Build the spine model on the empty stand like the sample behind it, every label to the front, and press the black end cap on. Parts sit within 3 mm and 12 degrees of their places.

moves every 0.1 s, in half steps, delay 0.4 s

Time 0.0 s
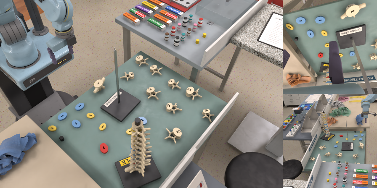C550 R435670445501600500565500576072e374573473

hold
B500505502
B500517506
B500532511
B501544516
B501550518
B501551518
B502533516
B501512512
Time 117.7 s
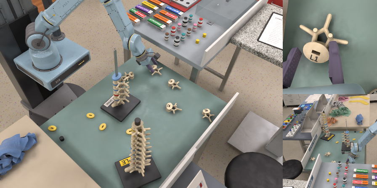C550 R526733484557580483471501404048e451632523

hold
R500498500
R501488498501500498500
R498472496501498496500
R493448486502496494500
R488426480502494491500
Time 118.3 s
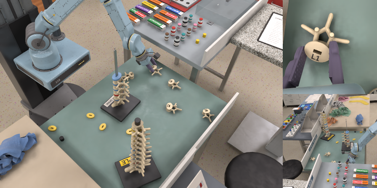C550 R526733484557580483471501404039e451632523

R483410467503494490500
R478406461505492488500e438442456
R474406453505492488500e435448456
R473406454505492488500
R472408453503492490500
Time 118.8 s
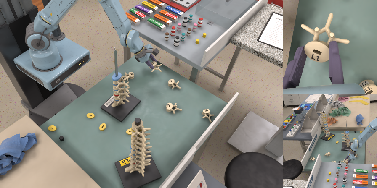C550 R524719480562577486474504403039e441621515

R469406453503492490500
R466408451504492493500
R463410448503492497500
R460412448501492498500
R459416450500492500500
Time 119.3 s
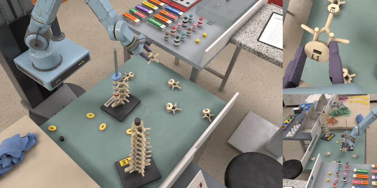C550 R517693468571570494482509402039e423608505

R455416447497494503500
R452418445496496507500
R451420446495498512500
R451424446494498513500
R451428449493500515500
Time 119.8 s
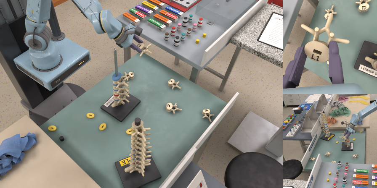C550 R505669454573569500490511401039e408602500

R456436453493502515500
R464448462493502512500
R472462471495502509500
R484476482496502505500
R491486490497500503500
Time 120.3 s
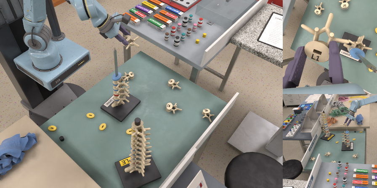C550 R491648440564577497490505401039e401600498

R495494496499500502500
hold
hold
R499500489
R496500476
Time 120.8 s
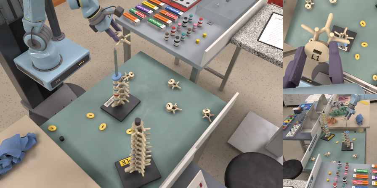C550 R485640434559580493489500401039e401600498

R494502464
R492504462
R496506471499502502500
R497510482
R498512493
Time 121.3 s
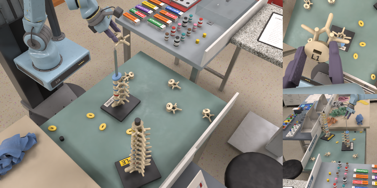C550 R485640430559580493489500401039e403601496

R500512497
R500510500
R500510500
hold
hold
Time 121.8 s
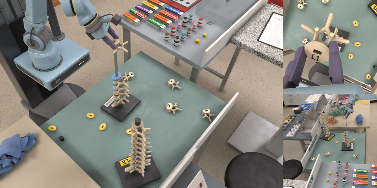C550 R484642425559581492488499401039e406602494

hold
R500512500
R500526500
R500542500
R500554500
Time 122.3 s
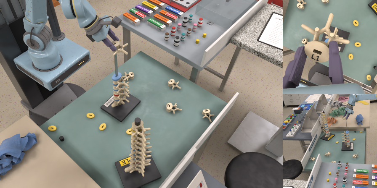C550 R484644425559581492488499401039e406602494

R500576500
R500592500e527508496
R500596500
R500586500
R500570500
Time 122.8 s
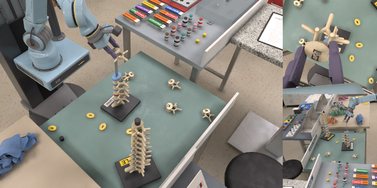C550 R484657425559581492488499401038e407603494

R500554500
R498534499
R500522500502500501513
hold
hold
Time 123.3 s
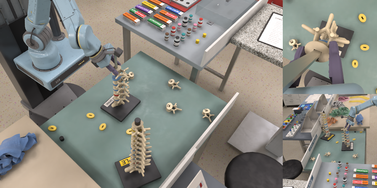C550 R484678425559580492488499401038e414605491

R500500500
hold
hold
hold
R494492498
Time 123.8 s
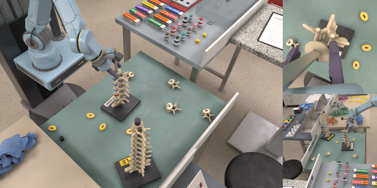C550 R484681424558581493488500401052e415606491

R488484495
R481474497
R474468499501496498500
R464470493503490497500
R457480483505486497493
R462502471507484498500
R472522459505484497489
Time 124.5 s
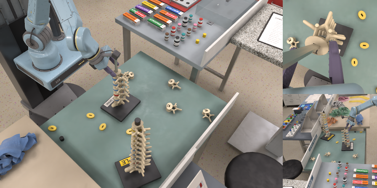C550 R480676424559581494489500401052e411604491

R491548448505488497500
R514566446504492495500
R530580445501492496500
R539586444498490499500
R542590444497488500500
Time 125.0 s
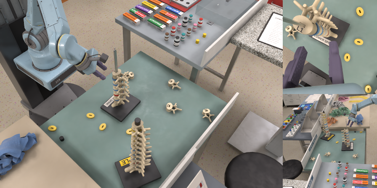C550 R472679415561579505502505400039e413607482

R544588448496488499500
R544588448494486501500
R545588449495484503500
R546584455495486503500
R543580461496486502500
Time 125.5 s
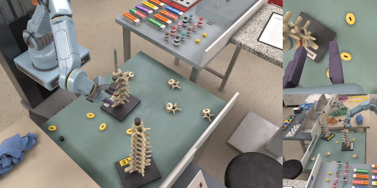C550 R482702400562578511513504401039e429623462

R536564473496490502500
R528550482496492502500
R519530493
R511518496497498500500
R506508499
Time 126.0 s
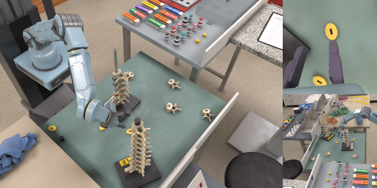C550 R494724388558580516525501403039e439644447

hold
hold
R504508501500498500500
R510516503
R516522506e516520500
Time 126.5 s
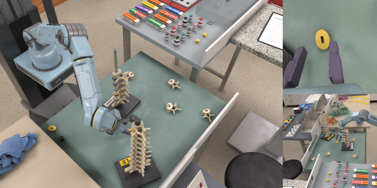C550 R497729387557581516528499404039e441649445

R518524507e517522501
R515522504e513518500
R509512502
hold
R502502501
R500502500500500500461
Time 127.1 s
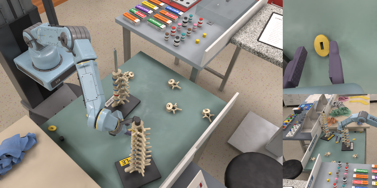C550 R500734388557581517529499404039e444653445

hold
hold
hold
hold
hold
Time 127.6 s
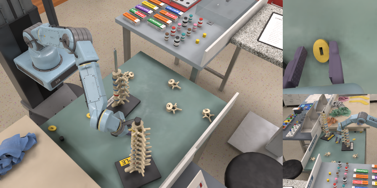C550 R501735388557581516529499404033e444654445

R500498500
R500488500500498500500
R500472503500496500500
R498446506500494500500
R497424510502492501500
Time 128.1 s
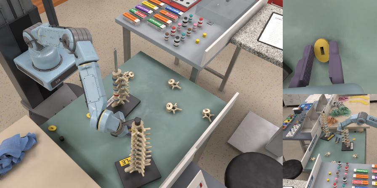C550 R501735388557581516529499404026e444654445

R496406515500492503500
R496398517499490502500
R493394520500490500500
R493392520500490500500
R494394523499490502500
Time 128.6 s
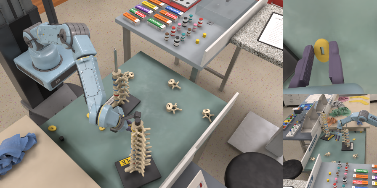C550 R500721390555581519534500406026e441645449

R494396523502490501500
R492394525502488501500
R489396525500488500500
R488396529499488502500
R487398531499488502500
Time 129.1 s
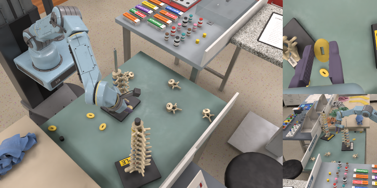C550 R498692396553582523542499409026e434632455

R487400534499486502500
R484404538499484502500
R479408550500480500500
R476416560500476500500
R476438569501472498500
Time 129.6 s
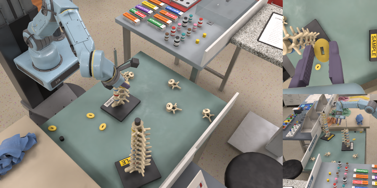C550 R495664404549583529552499415026e428624459

R478462573504470498500
R482484566505470497500
R490502546504476498500
R494512529503482500500
R496512515501490498500
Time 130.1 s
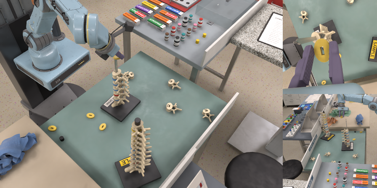C550 R489643420542582538569498428026e421616466

hold
R500502500
hold
hold
R500504500
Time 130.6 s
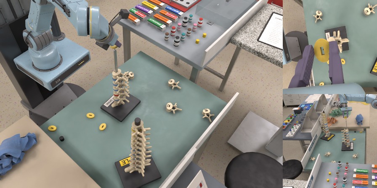C550 R487643429536581547580499440026e419614469

R498508499
R498510499
R500510500
R502510501
R500510500
hold
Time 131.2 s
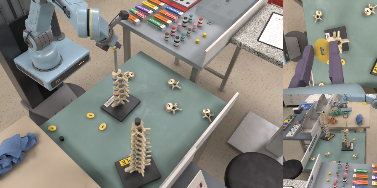C550 R486645429536581547580499440026e419614469

hold
hold
R500510500
R500520500
R502534501e509500508
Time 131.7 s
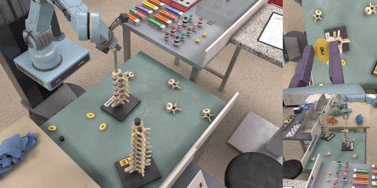C550 R486647429536581547580499440026e419614469

R502546501
R501566498
R500580497
R501582498
R500574500
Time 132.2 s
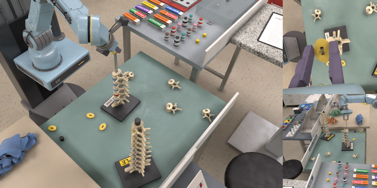C550 R487652429536581547580499440026e420614471

R500560500
R500544500
R500528500
R500516500500500500513
R500508500
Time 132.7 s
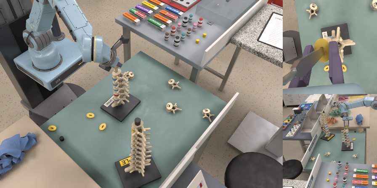C550 R487672429536581547580499440026e423616470

hold
hold
hold
hold
R499494494
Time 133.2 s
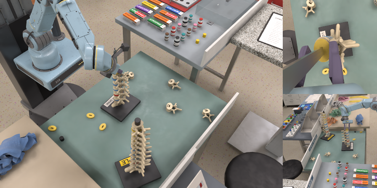C550 R487678429536581547580499440039e424616470

R497486487
R491470480499502502500
R482458475499504502500
R472450477500514500500
R465450486500524500500
R462456505500534500500
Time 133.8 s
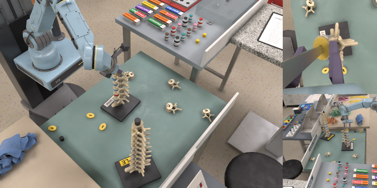C550 R486676427536581547580499440039e423616469

R463470516500544500503
R469484528501548498500
R476494538501550498505
R488506545500550500500
R503514549500550500500
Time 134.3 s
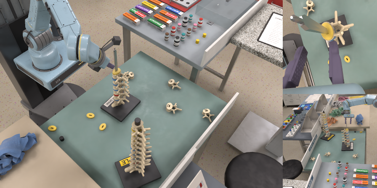C550 R478664424545581538565499424039e413609476

R522524549501548498500
R538534548501544498505
R555546543500542500500
R571554536499544502500
R580560525499542502500
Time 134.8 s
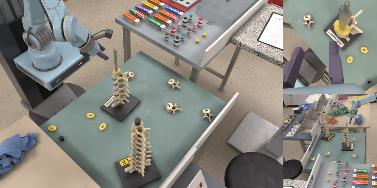C550 R475665436559580514524500403044e399600493

R585564514500538500500
R588568498500536500500
R586568488499536502500
R582568477497536500500
R580570470498532499500
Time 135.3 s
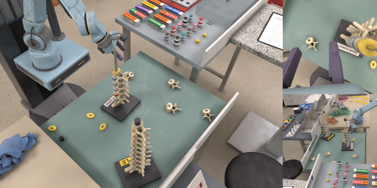C550 R493678445560580491483501401049e410603499

R577574460500532500500
R576576456500530500500
R570576457500526500500
R565578453500524500500
R558576455499518502500
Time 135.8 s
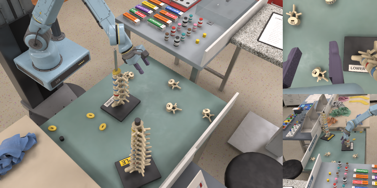C550 R515697440553580472452501412049e439619504

R549572457499514502500
R537560465500510500500
R529548472500506500500
R518530481500504500500
R511520491
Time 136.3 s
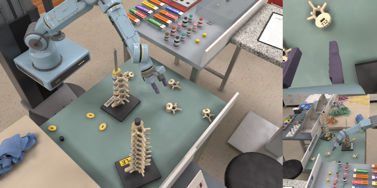C550 R533717429545581461434501425049e462644503

R504510495
hold
hold
hold
R504506495500498500500
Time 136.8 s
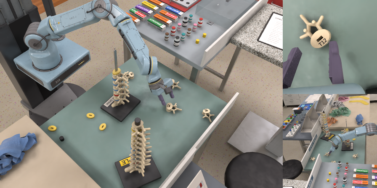C550 R538727424543581459430501428049e467653500

R508514491
R513522487500498500500
R515524489
R509520489
R505512494
R504506498
